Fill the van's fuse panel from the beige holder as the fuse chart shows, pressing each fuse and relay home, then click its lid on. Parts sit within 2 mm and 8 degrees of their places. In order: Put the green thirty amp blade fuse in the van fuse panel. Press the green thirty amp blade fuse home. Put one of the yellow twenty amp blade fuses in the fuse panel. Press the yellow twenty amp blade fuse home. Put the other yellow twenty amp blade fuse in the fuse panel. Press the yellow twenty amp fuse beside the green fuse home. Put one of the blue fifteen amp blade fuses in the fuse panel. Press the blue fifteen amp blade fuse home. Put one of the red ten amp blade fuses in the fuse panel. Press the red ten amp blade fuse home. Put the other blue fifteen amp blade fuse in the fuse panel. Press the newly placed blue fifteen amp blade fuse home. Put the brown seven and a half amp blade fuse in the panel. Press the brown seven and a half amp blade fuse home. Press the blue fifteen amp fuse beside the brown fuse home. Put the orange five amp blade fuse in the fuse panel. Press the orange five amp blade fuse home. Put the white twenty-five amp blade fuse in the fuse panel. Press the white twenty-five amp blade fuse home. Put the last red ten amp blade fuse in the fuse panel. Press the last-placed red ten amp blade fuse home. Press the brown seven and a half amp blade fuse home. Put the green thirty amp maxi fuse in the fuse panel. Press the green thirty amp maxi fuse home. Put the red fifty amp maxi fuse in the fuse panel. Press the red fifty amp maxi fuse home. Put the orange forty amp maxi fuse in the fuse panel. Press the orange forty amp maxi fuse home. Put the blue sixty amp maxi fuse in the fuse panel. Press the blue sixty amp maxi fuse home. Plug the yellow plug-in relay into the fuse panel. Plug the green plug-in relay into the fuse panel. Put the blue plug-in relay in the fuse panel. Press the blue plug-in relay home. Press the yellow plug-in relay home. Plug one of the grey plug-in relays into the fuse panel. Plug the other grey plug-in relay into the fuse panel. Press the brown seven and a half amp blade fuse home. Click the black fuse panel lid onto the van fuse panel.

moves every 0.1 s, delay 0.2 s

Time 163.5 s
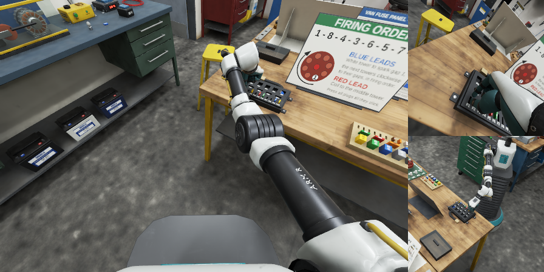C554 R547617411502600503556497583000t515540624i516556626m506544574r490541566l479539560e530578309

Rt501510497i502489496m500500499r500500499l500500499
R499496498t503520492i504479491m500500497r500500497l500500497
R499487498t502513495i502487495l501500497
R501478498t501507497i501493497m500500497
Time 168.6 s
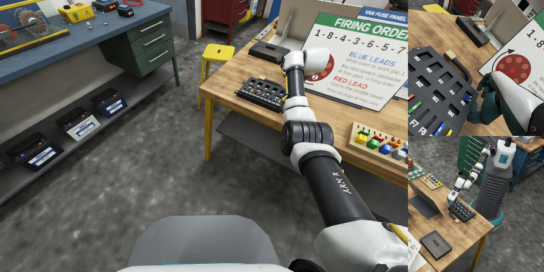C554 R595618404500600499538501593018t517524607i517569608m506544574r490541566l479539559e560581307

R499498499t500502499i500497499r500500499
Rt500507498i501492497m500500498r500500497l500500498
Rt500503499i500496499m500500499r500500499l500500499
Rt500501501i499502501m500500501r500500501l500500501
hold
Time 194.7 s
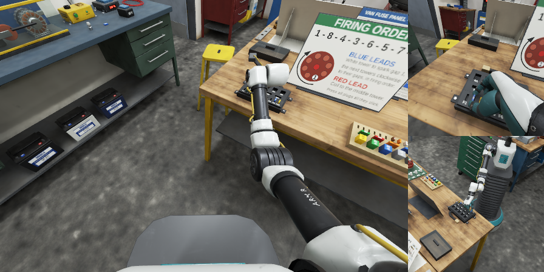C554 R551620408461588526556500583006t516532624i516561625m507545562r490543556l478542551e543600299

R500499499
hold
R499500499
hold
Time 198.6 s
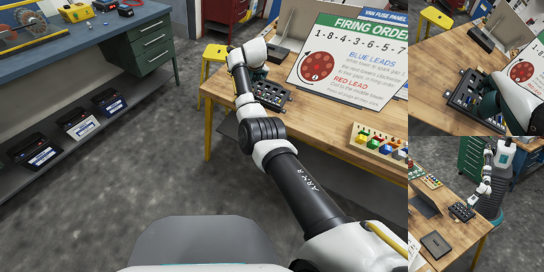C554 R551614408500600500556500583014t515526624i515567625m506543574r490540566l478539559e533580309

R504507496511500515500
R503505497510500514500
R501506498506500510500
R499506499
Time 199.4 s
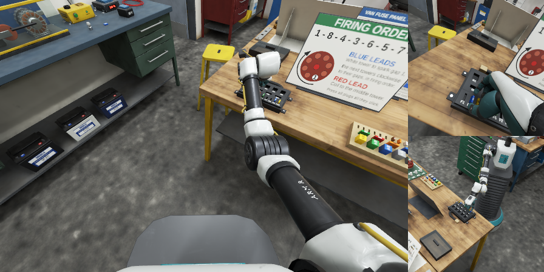C554 R552619408478596515557500582014t515526624i515567625m506543574r490540566l478539559e538593303

Rt499504500i500495500
R499499499
Rt500505500i501495500
Rt500504500i501494500
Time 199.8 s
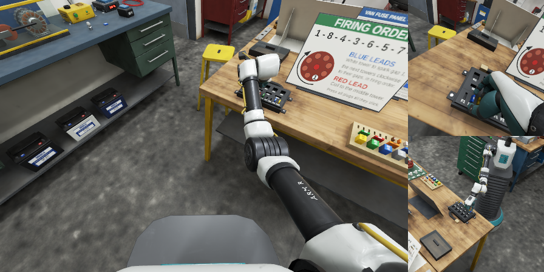C554 R552620408478596515557500582012t515527624i515566626m506543574r490540566l478539559e538593303

R499499499t500505500
Rt500505500i500499500
Rt500504498i500495498
Rt500509497i501490497m500500497r500500498l501500498
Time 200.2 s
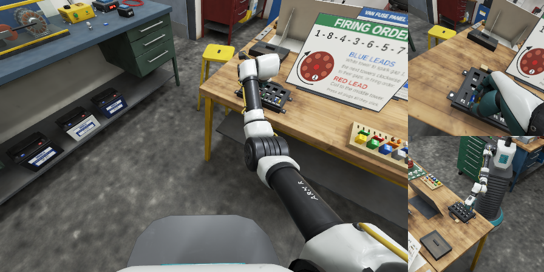C554 R552620408478596515557500582007t515530625i516562626m506543574r490540566l478539559e538593303

Rt501513496i502486495r500500497
Rm500500497l501500497
Rm500500497r500500497
Rt501512497i502489497m500500497r500500497l500500498
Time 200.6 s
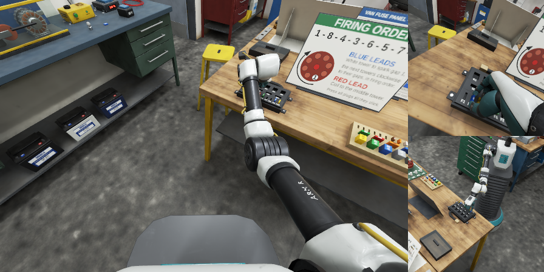C554 R552620408478596515557500582006t515531624i515560625m506544572r490540564l479539558e538593303

Rt501513496i502487496m500500497r500500497l500500498
Rm500500497r500500497l500501498
R499498499m500500497r500500497l500501498
R499496498t500511497i502488496m500500497l500501498
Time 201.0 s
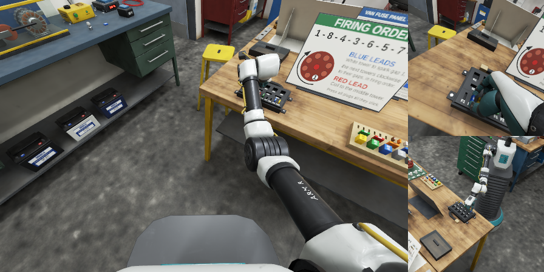C554 R552620408478596515557500582006t515531624i516560626m506544569r490540561l479539555e538593303

R500493498t500512496i502487495m500500497r499501498l500501498
R501491498t500508498i501490497m500500497l500501498
R500491498500500499500t500505499i501494498m500501498r500501499
R498493499499500497500t501506499m500501500r500502500l501500500
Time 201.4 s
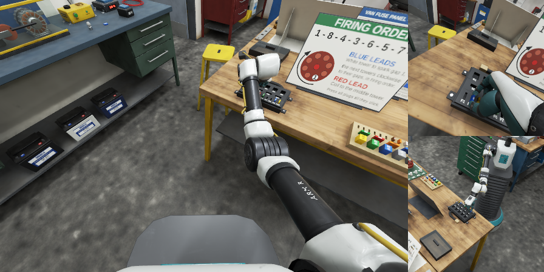C554 R552619408478597515557500583006t515532624i515561626m506544565r490540558l479541553e538593303

R497494500498500495500m500500502r500501501l500500501
R497494501497500494500
R497495500497500494500
R497495500497500494500
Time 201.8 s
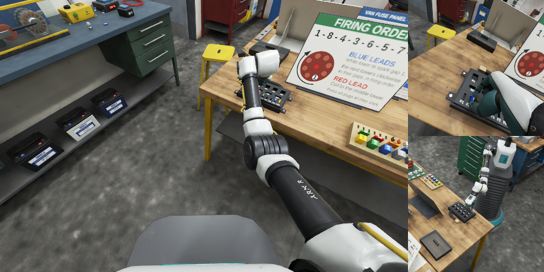C554 R552617408483598513556499583007t515531625i516561625m506544564r490542558l478541552e536591304

R497496500497500494500
R496494500498501495500
R496495500498501495500
R497496500497500494500
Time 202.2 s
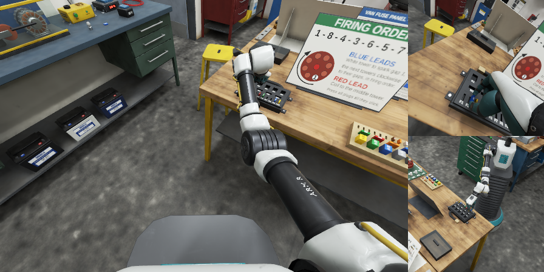C554 R551616408491599509556498583007t515531625i516561625m506544565r490542558l478541553e534587306

R497495500497500494500
R497495500497500494500
R497495500498500496500
R498491500499500497500
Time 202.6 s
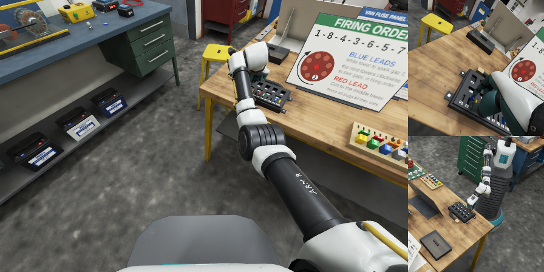C554 R551614409498600505557497582007t515531625i516561625m506544565r490542558l478541553e532583308

R499492499
R499494499
hold
hold
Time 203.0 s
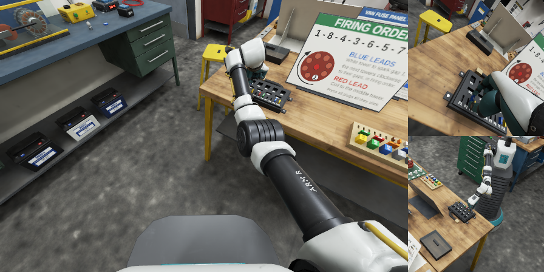C554 R550612409502600503557496582007t515531625i516561625m506544565r490542558l478541553e532581308

R494500502t501508498i501492498m500500501
R490503505t501509497i501491497m500501500
R489506505t501510497m500501499r500501499l501500499
R493509502i501490497m500501498r500501498
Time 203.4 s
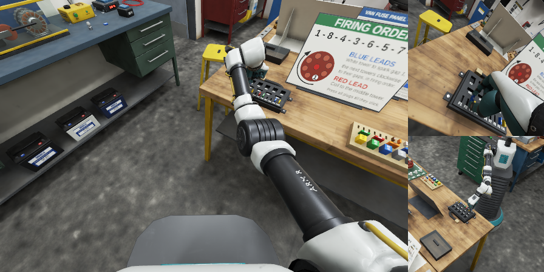C554 R549613410502600503557496582006t515531624i516561625m506544565r490542558l478541553e531579309

R496508500500499499500t501509498
R499506499
R499502499500500500500
hold
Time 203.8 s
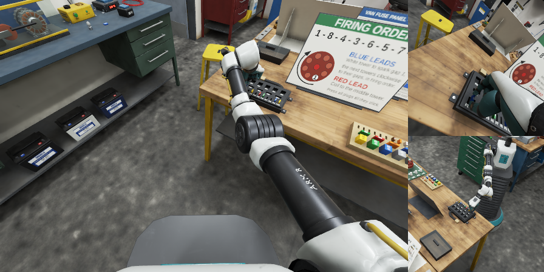C554 R547617411502600503556496583007t515531624i515561625m506545564r490543557l479541552e530579309

hold
hold
R500499498t501511497i502489497m500500499
R500500498t501514496i502486496
R500502498t502515495l500501499
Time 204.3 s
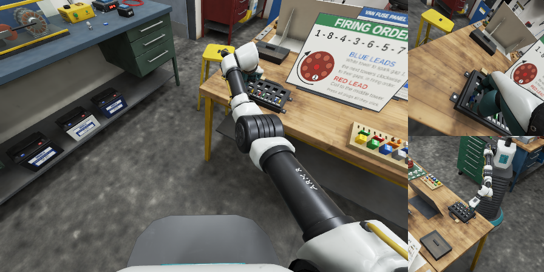C554 R547617411502600503556496583007t515531624i516560625m506545563r490543556l479541552e530578309

hold
R499501498
Rt502515495i503483494
Rt502518494i504480492
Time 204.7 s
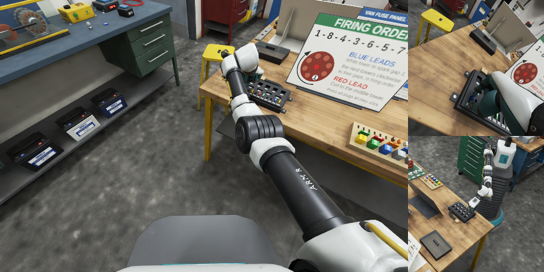C554 R547618411502600503556496583006t515532624i515561626m506545563r490543556l478542551e530579309

Rt502521493i504477491
Rt502524491i504475489
R499501499t504535484i506465481
R499502498t505539480i508462477
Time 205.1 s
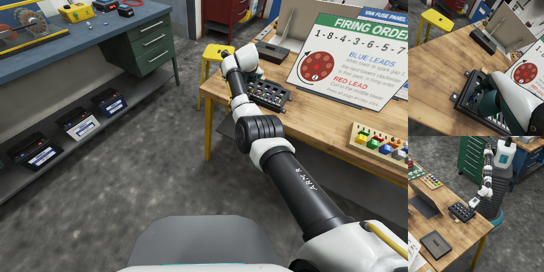C554 R547618411502600503556496582005t515532624i515560626m506545562r490543556l478542551e530579309

R499502498i508461477
R499503498t505539480
R499503498
R499503498
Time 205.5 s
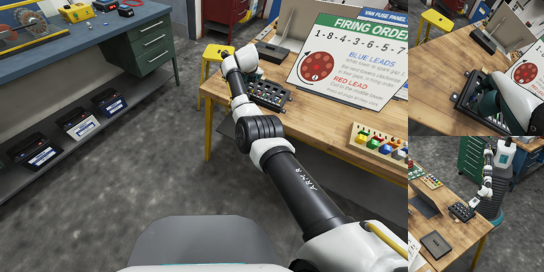C554 R547618412502600503556496582004t515533624i516560625m506545562r490543556l478542551e530579310

hold
hold
R499504498
R499505498
R499506498
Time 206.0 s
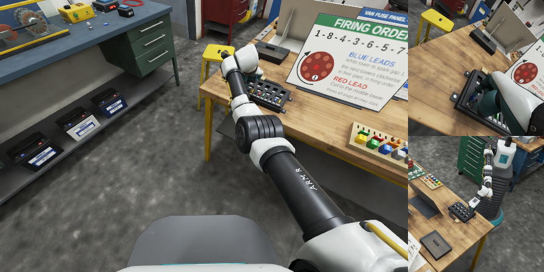C554 R547619412502600503556496582004t515533624i516560625m506545562r490543556l478542551e531579310

R499507498
hold
hold
R498507498
R498508497
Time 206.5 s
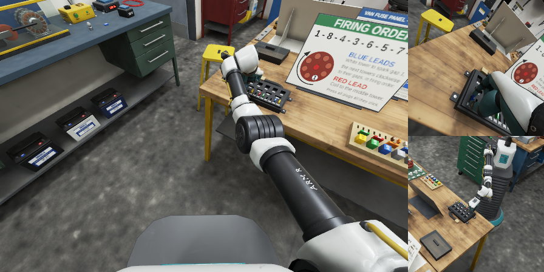C554 R548619412502600504556496582004t515533624i516560625m506545562r490543556l478542551e531579310

R498509497
R499510497
hold
hold
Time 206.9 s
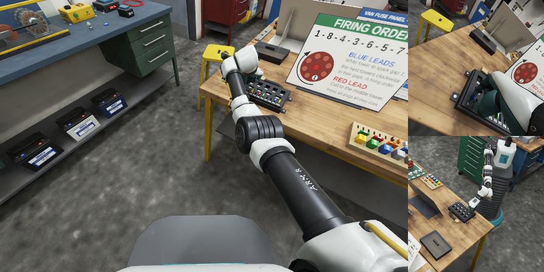C554 R548619412502600504556495582004t515533624i516560625m506545562r490543556l478542551e531579310

R498511498
hold
R498511497
R498511497
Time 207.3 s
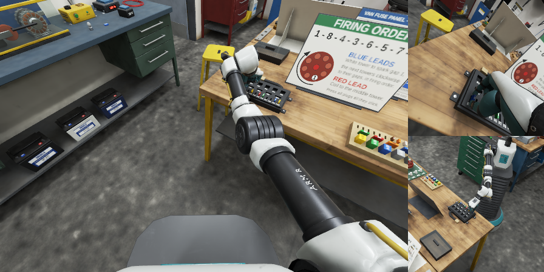C554 R548620412502600504556495582004t515533624i516560625m506545562r490543556l478542551e531579310

hold
hold
R497512497
hold
